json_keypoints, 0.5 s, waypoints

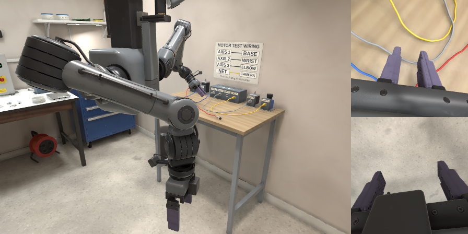R 402 -418 41, 0 0 -100, 0 -100 0, 94. L 185 650 88, 70 -2 -71, -3 -100 0, 31. Base. Camera 560 -856 497, -34 87 -36, 93 37 0
{"right": {"points": [402.2, -418.0, 160.6, 402.2, -361.2, 40.6, 402.1, -475.2, 40.7]}, "left": {"points": [100.5, 652.0, 173.0, 183.9, 624.3, 87.5, 185.4, 674.8, 87.5]}, "base": [0.0, 0.0, 0.000]}

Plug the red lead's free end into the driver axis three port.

{"right": {"points": [402.2, -418.2, 160.7, 402.2, -361.2, 40.7, 402.2, -475.2, 40.7]}, "left": {"points": [224.5, 533.0, 147.9, 280.8, 464.9, 62.9, 308.9, 506.9, 62.8]}, "base": [0.0, 0.1, 0.000]}
